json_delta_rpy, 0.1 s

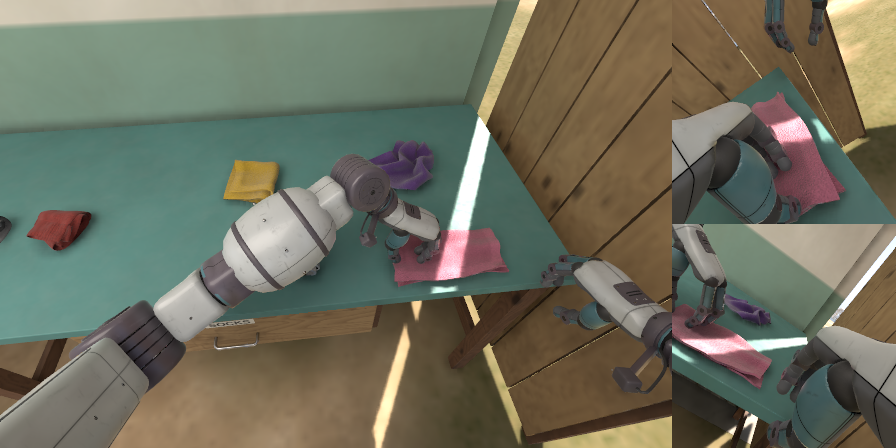R 420 -451 878, 35 0 -94, 94 1 35, 35, tips 21 30 153, 30 86 154, 6 86 154. L 570 -211 826, 0 -3 -100, 0 100 -3, 34, tips 21 -31 154, 30 -85 155, 6 -85 155. Base. Head -6 52. Camera 183 -7 1450, 62 -6 -78, -10 -99 0

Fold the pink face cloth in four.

{"left": {"position": {"x": 0.4, "y": -0.6, "z": 0.1}, "grip": 0.23, "thumb": {"thumb_x": 0.4, "thumb_y": -3.6, "thumb_z": 0.1}, "index": {"index_x": 0.0, "index_y": 2.7, "index_z": 0.0}, "middle": {"middle_x": 0.0, "middle_y": 2.6, "middle_z": -0.1}}}
